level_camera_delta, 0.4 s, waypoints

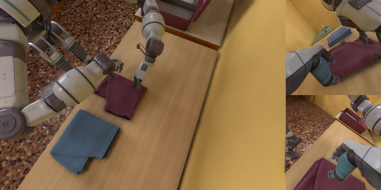R -144 828 521, -5 100 -8, 42 10 90, 49, tips 21 23 153, 30 93 155, 6 93 154. L 19 829 449, -6 99 -13, 41 15 90, 49, tips 22 -23 153, 30 -92 154, 6 -93 154. Base. Camera 1699, 5 91 40, 100 -5 0

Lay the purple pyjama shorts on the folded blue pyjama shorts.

R502544504500500499501t500500500i500500500m500500500 L500544501500500499501t500500500i500500500m500500500 B500500500
